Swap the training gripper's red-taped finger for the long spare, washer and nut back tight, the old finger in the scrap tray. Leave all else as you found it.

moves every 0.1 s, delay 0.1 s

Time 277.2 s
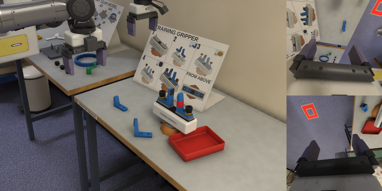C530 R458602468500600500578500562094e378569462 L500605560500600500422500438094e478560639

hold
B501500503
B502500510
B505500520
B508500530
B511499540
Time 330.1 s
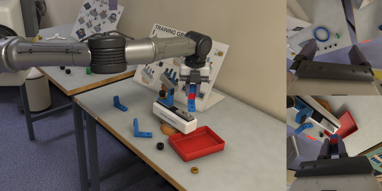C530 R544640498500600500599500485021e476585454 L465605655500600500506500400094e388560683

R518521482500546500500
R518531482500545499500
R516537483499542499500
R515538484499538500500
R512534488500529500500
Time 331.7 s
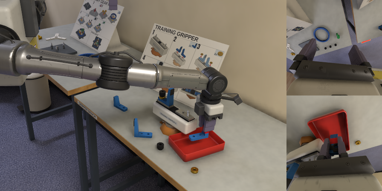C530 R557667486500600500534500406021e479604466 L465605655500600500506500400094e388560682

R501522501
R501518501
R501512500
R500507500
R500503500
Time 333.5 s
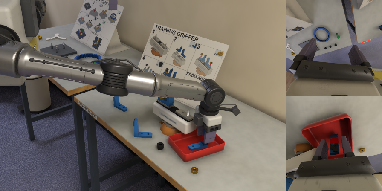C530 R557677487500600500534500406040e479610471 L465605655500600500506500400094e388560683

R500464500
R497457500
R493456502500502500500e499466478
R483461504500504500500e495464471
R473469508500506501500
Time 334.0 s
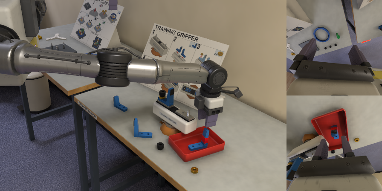C530 R556658487501600500533500405040e479597462 L465605655500600500506500400094e388560683

R460482510501508501500
R451491513501510501500
R446497513500510501500
R446500515500511501500
R446505515500511500500e488486479
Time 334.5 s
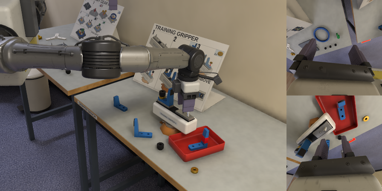C530 R534648492501600500518500402040e472583443 L465605655500600500506500400094e388560683

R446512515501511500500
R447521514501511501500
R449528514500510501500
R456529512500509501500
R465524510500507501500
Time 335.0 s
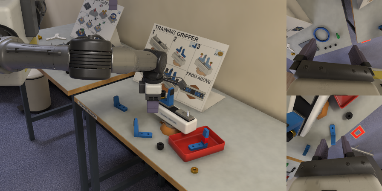C530 R507656500501600500499500400040e467581434 L465605655500600500506500400094e388560683

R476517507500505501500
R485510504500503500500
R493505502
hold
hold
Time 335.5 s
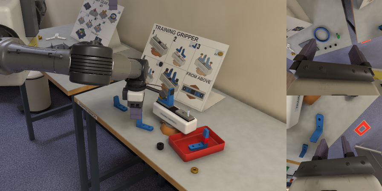C530 R495664503501600500490500400040e468584434 L465605655500600500506500400094e388560683

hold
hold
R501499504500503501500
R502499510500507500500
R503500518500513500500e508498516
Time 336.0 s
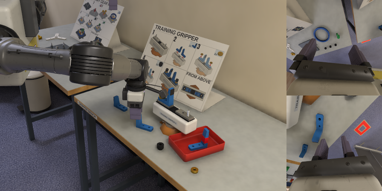C530 R495664503500600500489500401040e468584434 L465605655500600500506500400094e388560683

R503500524501518500500e510497522
R504500527500520500500e511498525
R503500524500518500500e509501521
R502500518500513500500
R501500510500508500500
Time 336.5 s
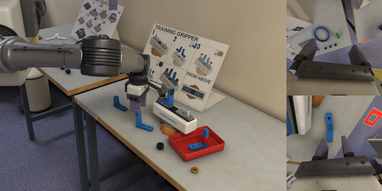C530 R497664515500600500460500408040e473583445 L465605655500600500506500400094e388560682

R501500504500504500500
hold
hold
hold
R500505500
R500511501500501500500
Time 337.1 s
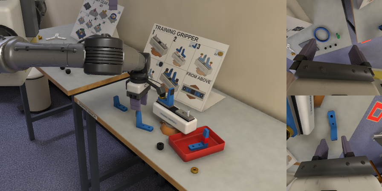C530 R497664518500600500453500412040e474584447 L465605655500600500506500400094e388560682

R500520501
R500525500
R500524500
R501519500
R500513500
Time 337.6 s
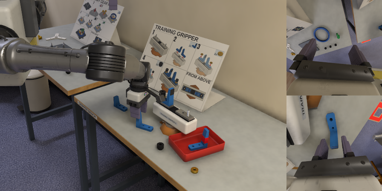C530 R497674518500600500452500412040e475590449 L465605655500600500506500400094e388561682

R500509500
hold
hold
hold
R500500500500501500470
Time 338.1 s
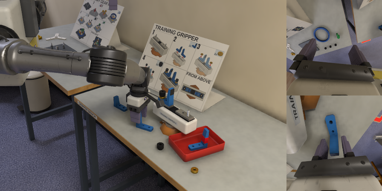C530 R497678518500600500452500412040e476592450 L465605655500600500506500400094e388561682

hold
hold
hold
hold
hold
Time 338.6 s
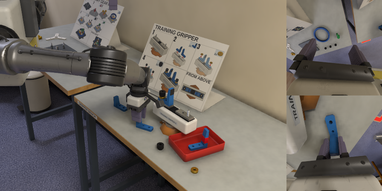C530 R497678518500600500452500412022e476593450 L465605655500600500506500400094e388561682

hold
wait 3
R500493500
R500485500
R500472500
R500462500e496475495
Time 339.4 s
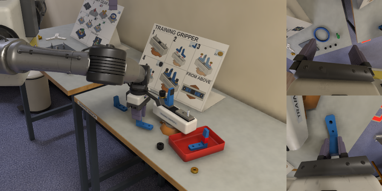C530 R497675518500600500452500412021e475591449 L465605655500600500506500400094e388561682

R501454500
R503452499
R510452497500503500500
R520452494500506500500
R534452491500511500500
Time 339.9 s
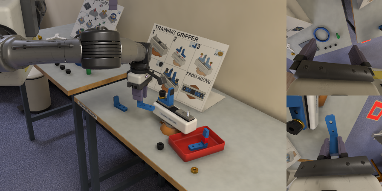C530 R499652517500600500450500413021e472578446 L465605655500600500506500400094e388560683

R545453488500514500500
R551458487500516500500
R553465487500517500500e503490516
R547484488500515500500e506498518
R539503490500512499500
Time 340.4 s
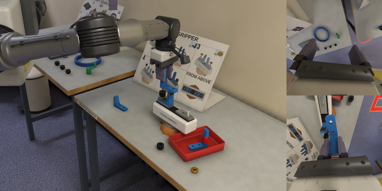C530 R522629511499600500430500429021e471570448 L465605655500600500506500400094e388560682

R527523492499509499500
R517534495499505499500
R508534498500502499500
R502528500
R500519500
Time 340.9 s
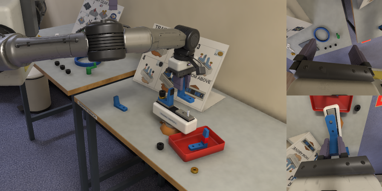C530 R535639508500600500421500439021e475577454 L465605655500600500506500400094e388560683

R500511500
R500505500
hold
hold
hold
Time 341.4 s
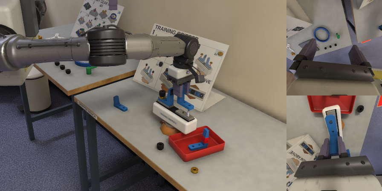C530 R535645508500600500421500439021e476580454 L465605655500600500506500400094e388560683

R500501500
R500503499501501501500
R500505499
R500506500
R500506500
R500505500
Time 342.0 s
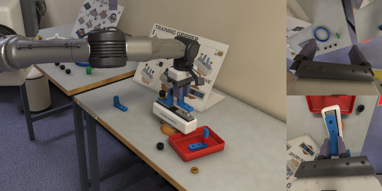C530 R535647508500600501420500440021e476581454 L465605655500600500506500400094e388560683

R500505500
R500505500
R500505500
R500505500
R500505500
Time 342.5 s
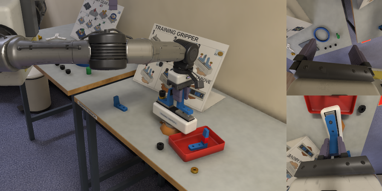C530 R535650508500600501420500440021e476583454 L465605655500600500506500400094e388560683

R500505500
R500505500
R500505500
R500505500
R500505500
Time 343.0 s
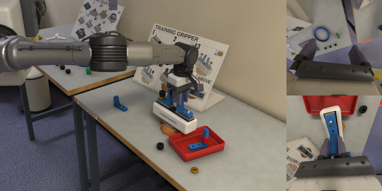C530 R535652508500600501420500440021e476584454 L465605655500600500506500400094e388560683

R500504500
hold
hold
R500500500500500500500
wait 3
R500500500500500500519
hold
hold
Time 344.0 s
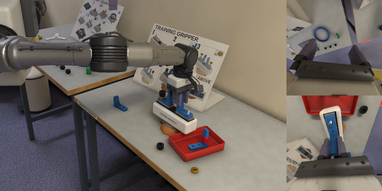C530 R535653508500600501420500440021e477585455 L465605655500600500506500400094e388560683

hold
hold
hold
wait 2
R500495500
R500488500501500500500
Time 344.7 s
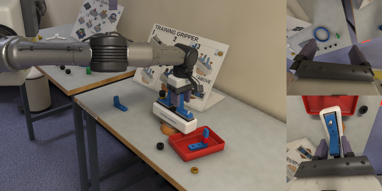C530 R535653508500600501420500440040e477585455 L465605655500600500506500400094e388560683

R500477500
R500469498
R501467493
R502475485500499500500
R504488473500498500500
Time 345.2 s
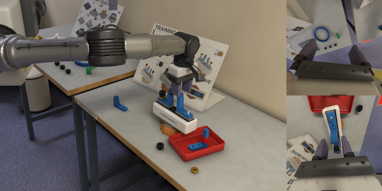C530 R535641507500600501420501440040e475579453 L465605655500600500506500400094e388560683

R506502462
R507517454499498500500
R508528450499498500500
R508538447500498500500
R508543446500498500500
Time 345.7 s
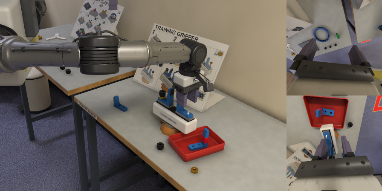C530 R538644487500600501422500437040e472582442 L465605655500600500506500400094e388560683

R508545448499498500500
R508544452499498500500
R507540459500498500500
R505536467500498499500
R503529478
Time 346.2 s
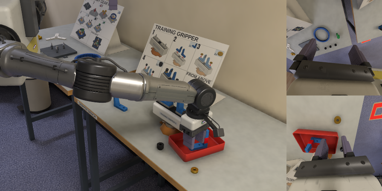C530 R542667460499600501425500434040e469596434 L465605655500600500506500400094e388560683

R502523487
R502515495
R501509499
hold
R500501500
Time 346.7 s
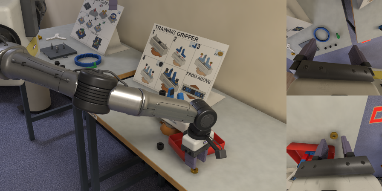C530 R543678454500600501425500433040e469603435 L465605655500600500506500400094e388560683

hold
hold
R500506500
R500512500
R500517501e503507507
R500517500
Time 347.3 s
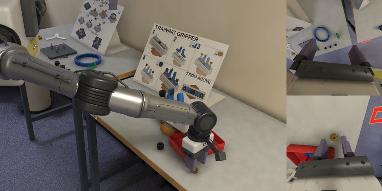C530 R543681454500600500425500433040e469605436 L465605655500600500506500400094e388560683

R500513500
R500509500
R500504500
hold
hold
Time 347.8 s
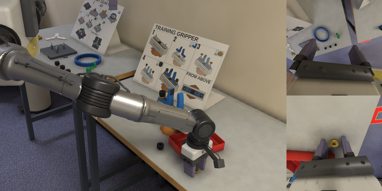C530 R543687454500600500425500433040e470608438 L465605655500600500506500400094e388560683

R500500500499500500478
hold
hold
hold
hold
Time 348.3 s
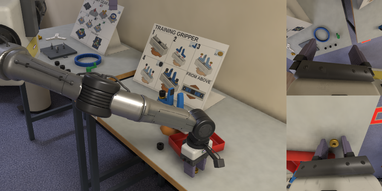C530 R543687454500600500425500434038e470607438 L465605655500600500506500400094e388560683

hold
hold
hold
hold
R500500500500500500490
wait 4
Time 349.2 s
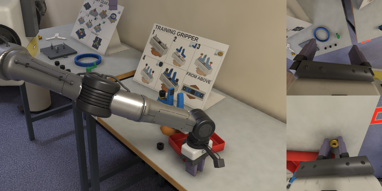C530 R543687454500600500425500433023e470607438 L465605655500600500506500400094e388560683

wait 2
R500494500
R500487500
R500476500
R500467502
R500459510
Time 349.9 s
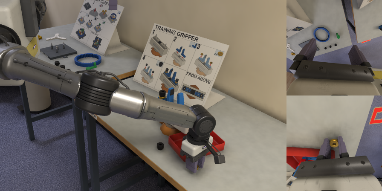C530 R543681454500600499425500433023e470604436 L465605655500600500506500400094e388560683

R500457519
R499457532500499501500
R499459542
R499464549500499500500
R498471551
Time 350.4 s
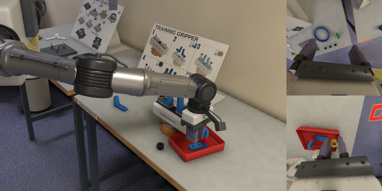C530 R543659467500600499426499433023e470591437 L465605655500600500506500400094e388560683

R498482551500498500500
R498491549e510491528
R498499542
R499504533
R499507522
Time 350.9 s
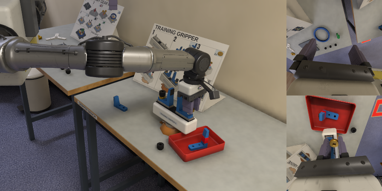C530 R542651492500600499427499431023e475585449 L465605655500600500506500400094e388560683

R500506514
R500504506
hold
hold
hold
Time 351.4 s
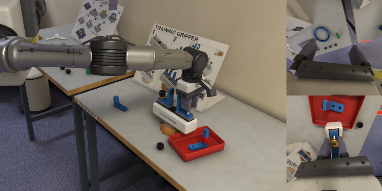C530 R541653499500600499427500431023e476587454 L465605655500600500506500400094e388560683

R500500500500499500500
R500502500
R501504500
R501505500
R500505500
R500505500
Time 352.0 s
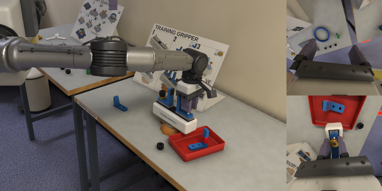C530 R542655499500600499428500431023e477588454 L465605655500600500506500400094e388560683

R500505499
R500504500
R500504500
R500505500
R500505500
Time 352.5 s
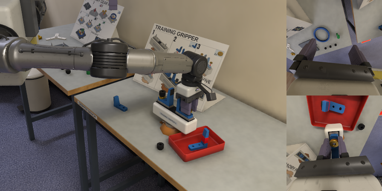C530 R542657499500600499428500431023e477589454 L465605655500600500506500400094e388560683

R500505500
R500504500
R500503500
hold
hold
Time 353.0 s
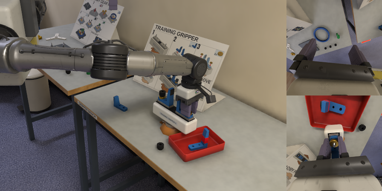C530 R542659499500600499428500431023e477590455 L465605655500600500506500400094e388560683

R500500500
hold
hold
hold
R500500500500500500517
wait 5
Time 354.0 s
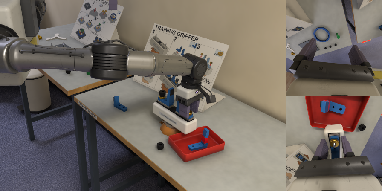C530 R542659499500600499428500431040e477590455 L465605655500600500506500400094e388560683

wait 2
R500495500
R500487500
R500474500
R499464499500499500500
R496460497500495500500
R491463494500490500500
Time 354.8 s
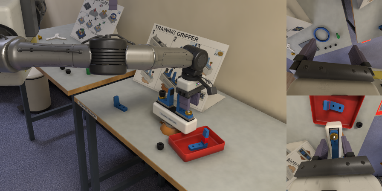C530 R541649499500600499428500430040e476585453 L465605655500600500506500400094e388560683

R481474488500480500500
R472487482500470501500
R465504476500462501500
R462518475500458501500
R465532478500462501500
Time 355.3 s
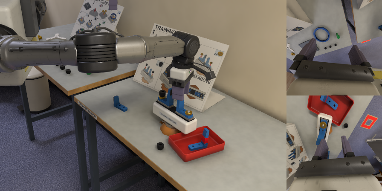C530 R530639491501600500464500407040e469578439 L465605655500600500506500400094e388560683

R471540482500469501500e487515474
R480545488500478501500e493517485
R488546493501486500500e498520493
R494544496
R498538499500499500500
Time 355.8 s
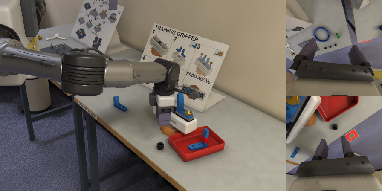C530 R517659483500600500514500401040e464587427 L465605655500600500506500400094e388560683

R501531500
R501525500
R500517500
R500510500
R500504500
